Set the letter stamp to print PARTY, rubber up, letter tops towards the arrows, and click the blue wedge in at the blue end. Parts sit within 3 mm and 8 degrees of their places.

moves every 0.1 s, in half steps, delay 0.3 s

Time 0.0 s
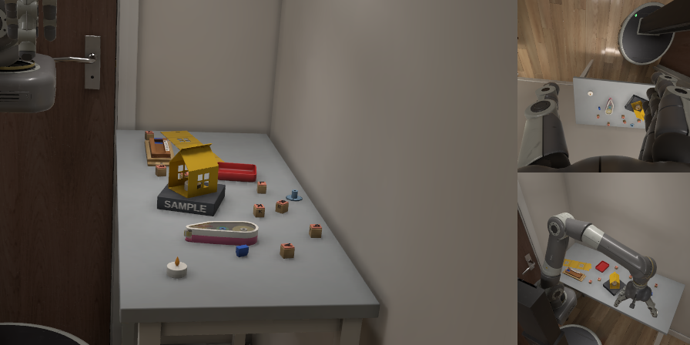C519 R409556558500600500476500597152t500408676i530590678m500590678r470590678e395476656

hold
Ri500503499r500503499
Ri500513494r500513494
Ri500520490r500520490
Ri500528483r500528483
Ri500522485r500522485
Ri500512491r500512491
Ri500506494r500506494
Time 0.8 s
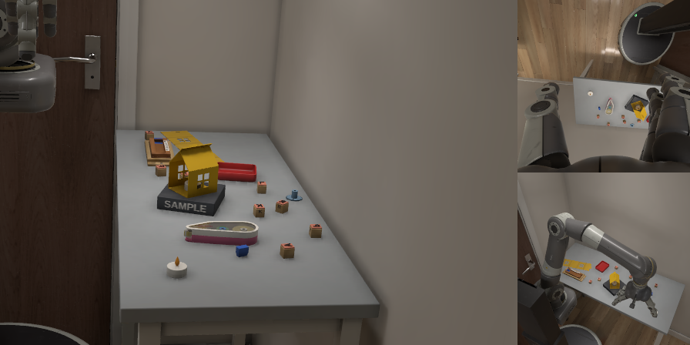C519 R409556559500600500476500597152t500408676i530605671m500590678r470605671e395476656

hold
Rt500501500m500499500
R503502503500492500500t500509500m500491500
R511508504500482500500t500512500m500488500
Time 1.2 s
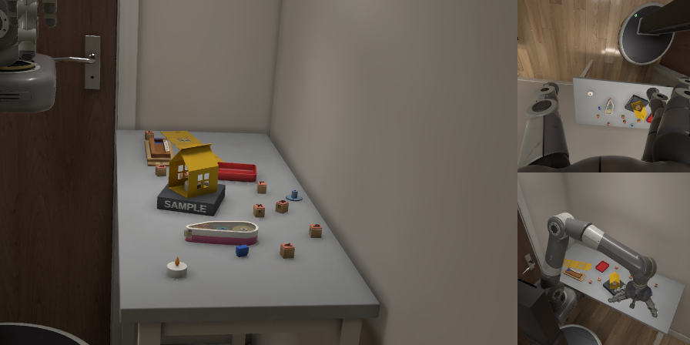C519 R409556558500600500476500597152t500407676i530622660m500590678r470622660e395476656

R521514508500464500500t500511500m500489500
R532522512501444497500t500509499m500490499
R541528517501432497500t500507499m500489499
R545530517500424500500t500507500m500489500
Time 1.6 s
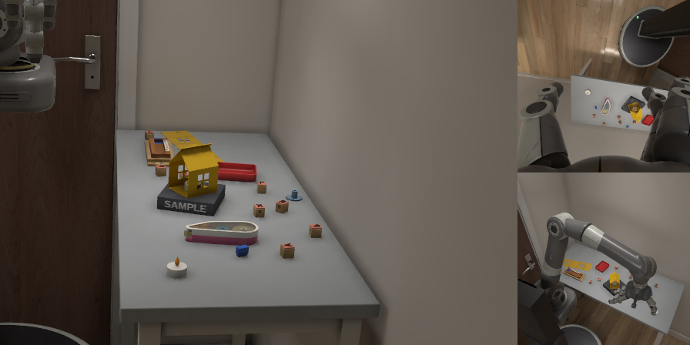C519 R411558559500600500466500594140t500417677i530619662m500580679r470619662e395476656

R548530518502422499500t500507500m500488500
R548530518501422497500t500507500m500488500
R548530518501422497500t500508500m500488500
R547530521502422499500t500508500m500488500
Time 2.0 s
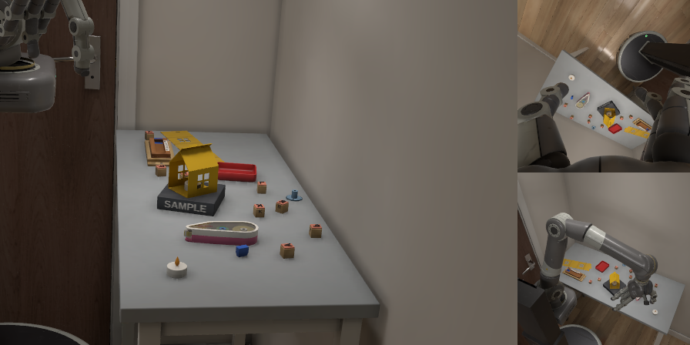C519 R420564563500600501422500562118t500425676i530619662m500567678r470619662e393475655

R548532520502420499500t500509500m500488500
R548532518502420499500t500509500m500488500
R545530517502422499500t500509500m500488500
R548530518502422499500t500510500m500488500
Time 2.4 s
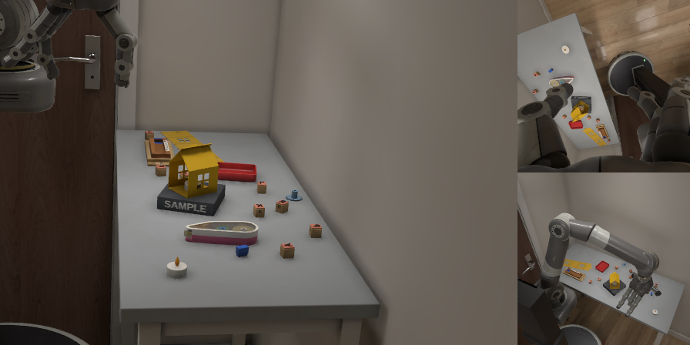C519 R431571567500600503400500506096t500434676i530619662m500552678r470619662e395476654

R548532520502422499500t500510500m500488500
R548532520502422499500t500510500m500489500
R546530519500422500500t500511500m500495500
R546530519501422502500t500512500m500496500
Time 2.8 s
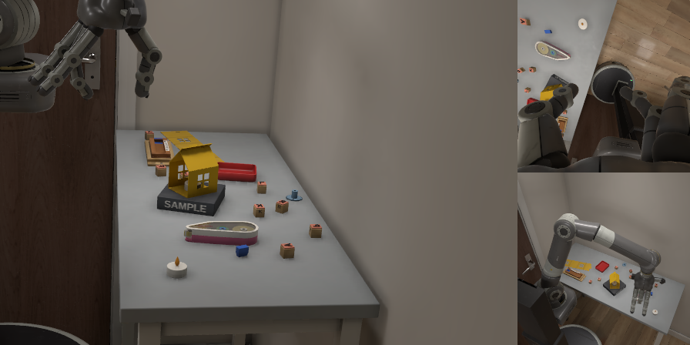C519 R442578571497600504416500446071t500444676i530619662m500538678r470619662e399478652

R548530518501422502500t500512500
R548530518500420500500t500512499m500498500
R546532519500420500500t500504500
R546530519500422500500t500507498i500504497m500489497r500504497
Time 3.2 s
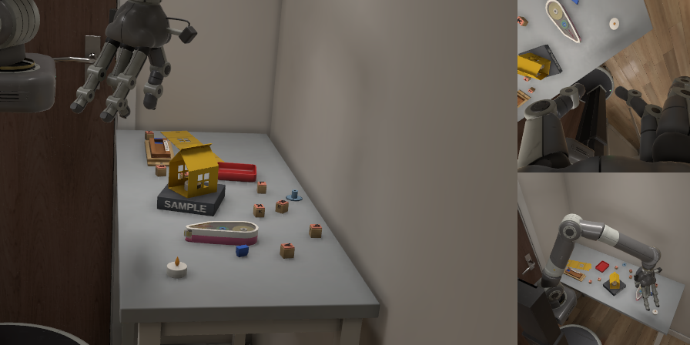C519 R452585575494600502462500407051t500456676i530619662m500530678r470619662e404480650

R548530520500422500500t500504500i500506495m500499500r500506495
R547532521498422501500t500505500
R544530520498422501500t500501500m500504501
R546530519498422501500t500506498i500499501m500491497r500499501
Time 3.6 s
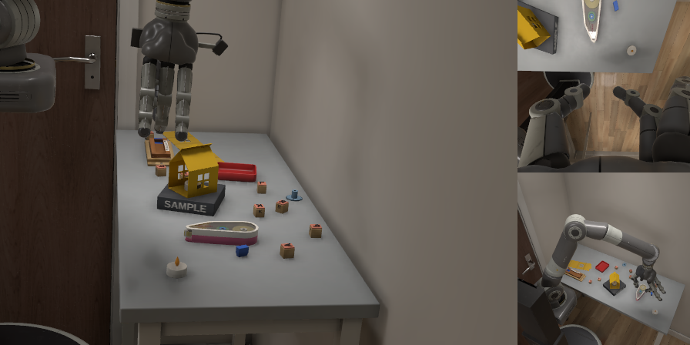C519 R463592579493600499523500403037t500464676i530621661m500524677r470621661e408483648

R546532519498422501500t500502500i500500499m500502500r500500499
R546532519498420501500m500503501
R546530519498420501500i500502498r500502498
R546530519497422499500i500503497r500503497
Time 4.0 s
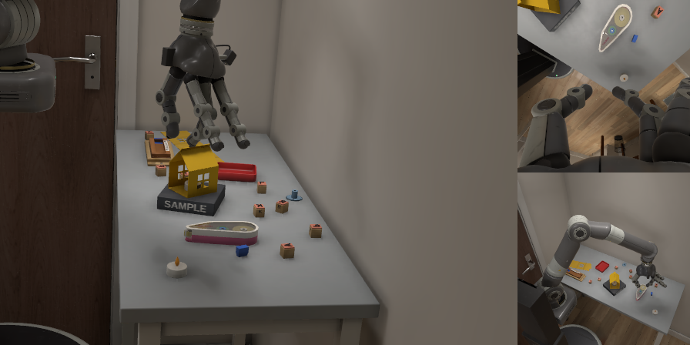C519 R473599583494600494575500434031t500469675i530624658m500523676r470624658e412485647

R546530519499422498500i500503497r500503497
R544530520499422498500i500505496r500505496
R546532519497422499500i500503497r500503497
R548530518497420499500
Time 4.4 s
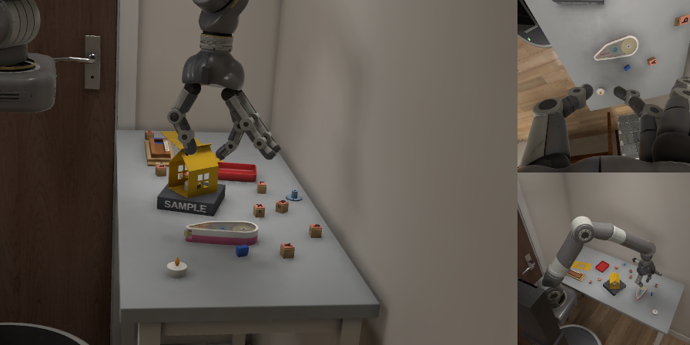C519 R484606588499599490600501490036t500469676i530621660m500528678r470621660e415488645

R546530519499420498500i500504496r500504496
R542532516498422496500
R545532517498422496500i500505496r500505496
R548530518499420498500i500505496r500505496
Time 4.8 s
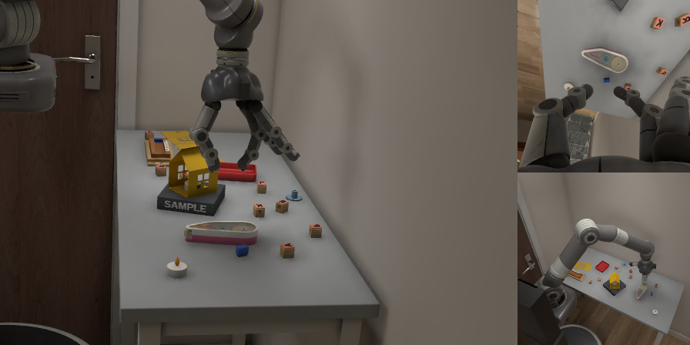C519 R494613592505599490586501550036t500469676i530620661m500528678r470620661e418491640

R545532517501420497500i500504496r500504496
R545532517500422496500i500501499r500501499
R560532521500430496500i500502498r500502498
R579538530501442497500
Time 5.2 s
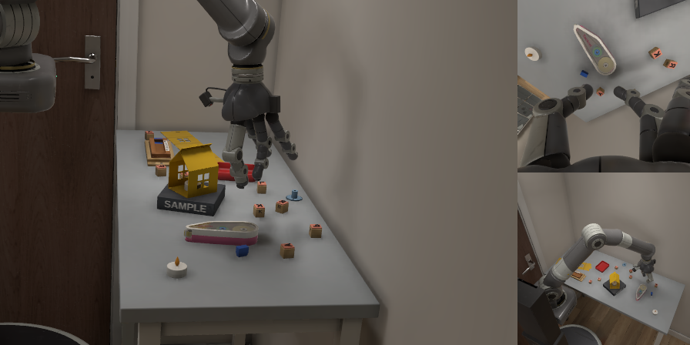C519 R505620596511599494541501591036t500469676i530624658m500528678r470624658e421496633

R595542536499464498500
R601540538499486498500
R589538537
R570538528
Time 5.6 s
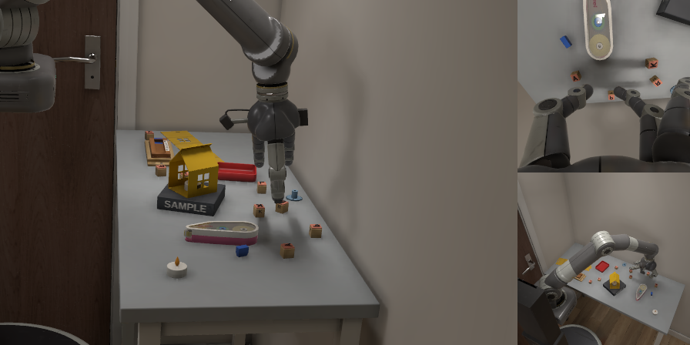C519 R520628601513599501493500600036t500469676i530623659m500528678r470623659e427507625

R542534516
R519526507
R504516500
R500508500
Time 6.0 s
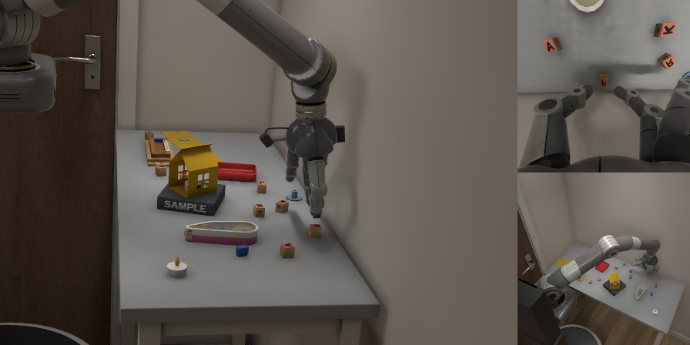C519 R538637608513599502489500599036t500469676i530623659m500528678r470623659e441523628

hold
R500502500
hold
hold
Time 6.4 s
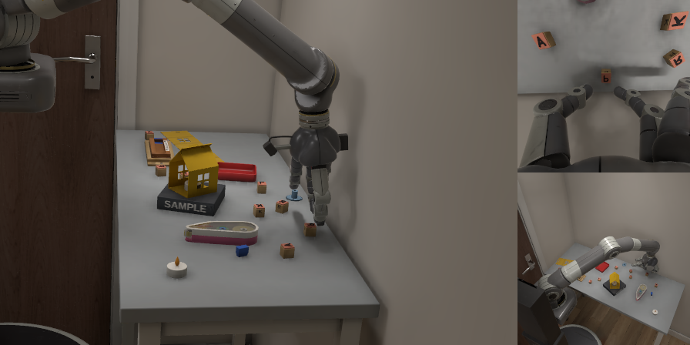C519 R539641609514599501490500599036t500469676i530623659m500528678r470623659e443527628

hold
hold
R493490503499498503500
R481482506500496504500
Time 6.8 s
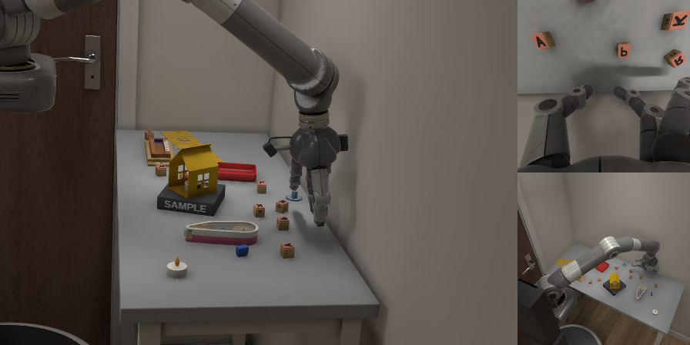C519 R539641609514599501490500599036t500469676i530623659m500528678r470623659e443527628

R463482515499496512500
R447488519498494516500
R450498520498492516500
R458508514498494514500
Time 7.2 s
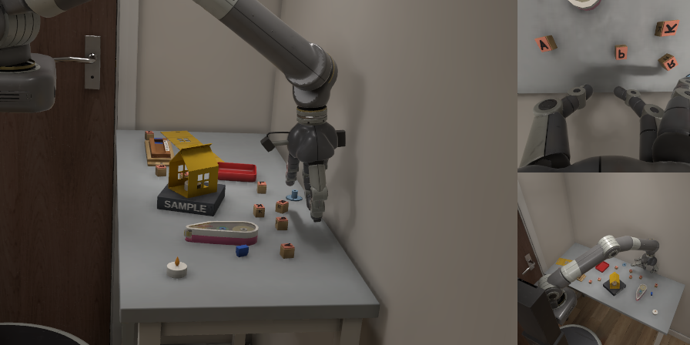C519 R536638610511599501488500599036t500469676i530623659m500528678r470623659e443525629

R477516508
R493516503
R498510501501500502500
R498504501
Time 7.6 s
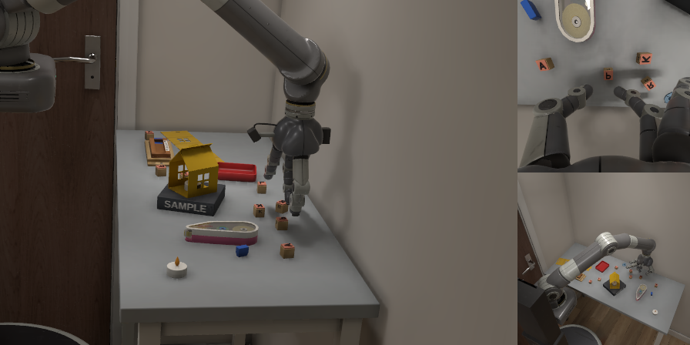C519 R526639614501600500483500599036t500469676i530623659m500528678r470623659e441520631

hold
R500502500
hold
hold
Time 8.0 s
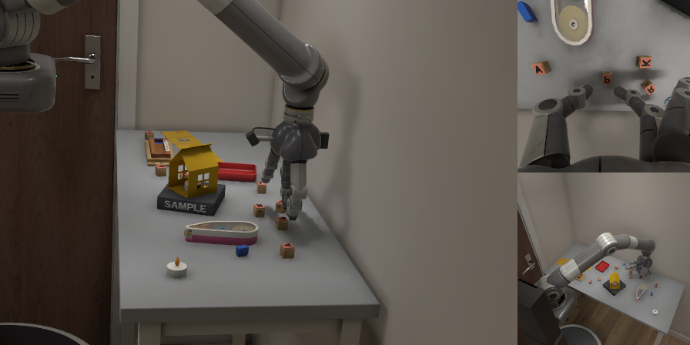C519 R525641614500600500483500599036t500469676i530623659m500528678r470623659e442521631

hold
R493500503t500501500i500501499m500497499r500501499
R485504507t500502500i500499501m500496499r500499501
R485510507t500501500i500502498m500499500r500502498
R488516503t500502500i500500499m500497500r500500499
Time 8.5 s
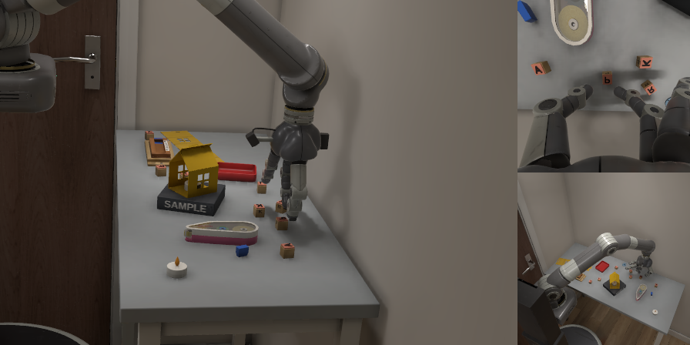C519 R525641614500600500483500599036t500469676i530623659m500528678r470623659e442521631

R492522501t500503500i500503497r500503497
R498524501t500502500i500503498r500503498
R500518500500502500500t500502500i500502498m500497500r500502498
R500512500t500500501i500504496m500500501r500504496
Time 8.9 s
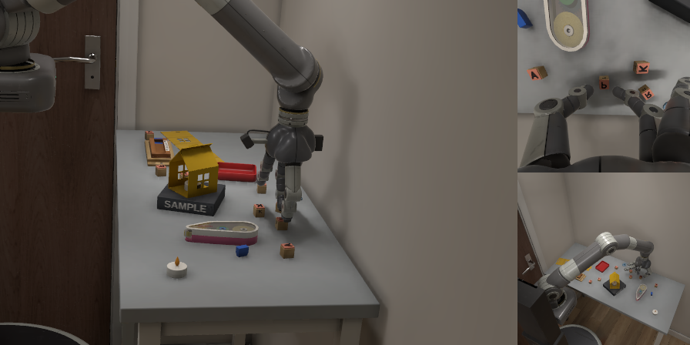C519 R522643615500600500483500599032t500470676i530621660m500526678r470621660e441520631

R500506500t500502500i500499501m500498500r500499501
Ri500503498m500501500r500503498
R500500500t500502500
Rt500505500m500496500
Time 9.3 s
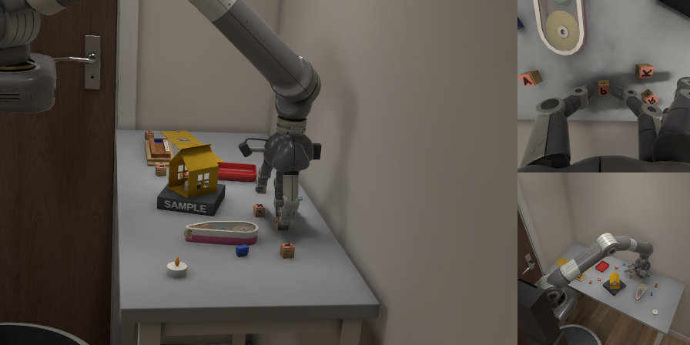C519 R522647615500600500484500599027t500473676i530622659m500523678r470622659e442522631

hold
Rt500505500
Rt500505500m500495500
Rt500501500m500499500
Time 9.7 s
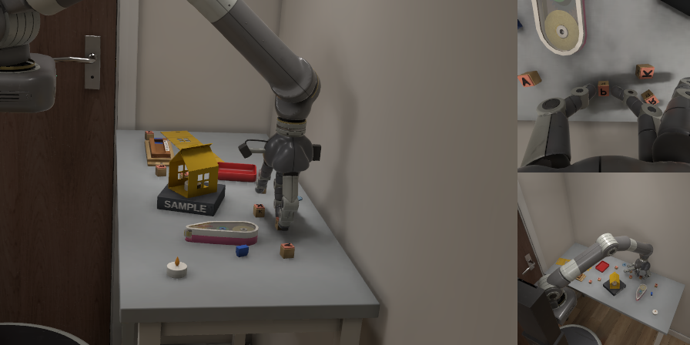C519 R522648615500600500484500599025t500475676i530623658m500523678r470623658e442522631

Rt500502499i500499500m500496499r500499500
Ri500498502r500498502
Rt500503499i500497502m500495498r500497502
Ri500499501r500499501
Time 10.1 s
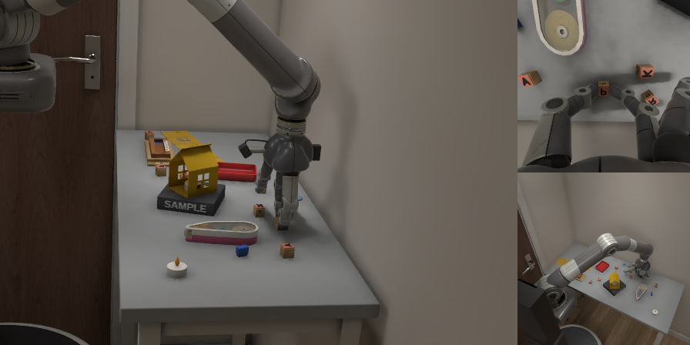C519 R522647615500600500484500599018t500479676i530623658m500519678r470623658e442522631

hold
hold
R500482500t500506498i500501499m500492497r500501499
R496462506t500509497i500497502m500487495r500497502
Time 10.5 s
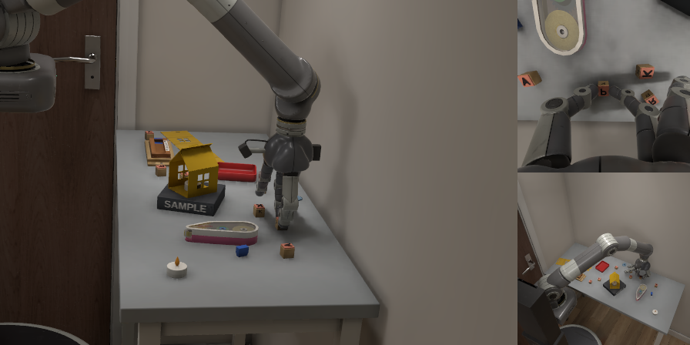C519 R522648615500600500484500599017t500479676i530617664m500519678r470617664e442522631

R479450531i500494504m500486495r500494505
R461450559i500492506r500492506
R448464583i500492505r500492505
R438482596i500492505r500494504
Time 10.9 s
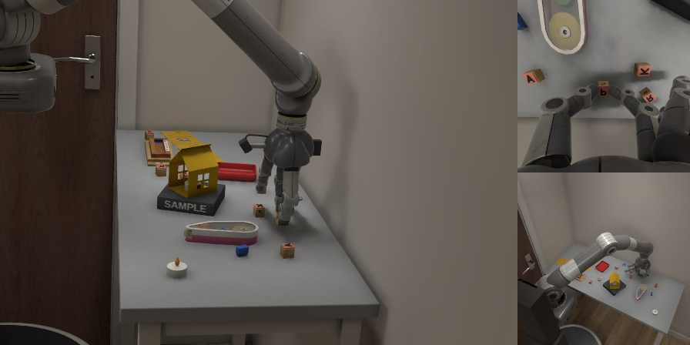C519 R522644615500600500484500599016t500479676i530617663m500518678r470617663e441520632

R433492600i500494504r500495503
R433494600i500493504r500494504
R433494599
R433496599501502502500
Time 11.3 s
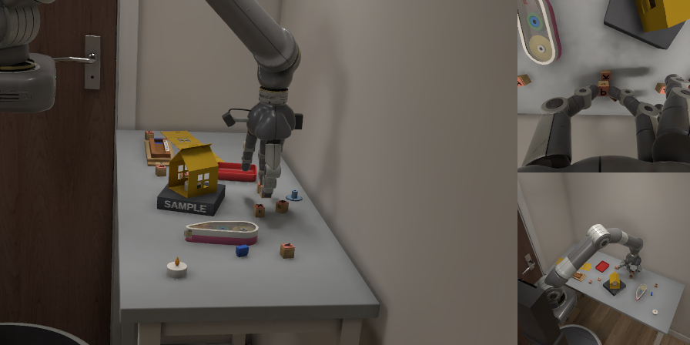C519 R511636632501600500484500599015t500479676i530607670m500518678r470608670e433505639

R433496599i500497501r500499500
R430494598i500497501r500501499
R429496596i500497501r500500499
R426496593t500509497i500496502r500498501
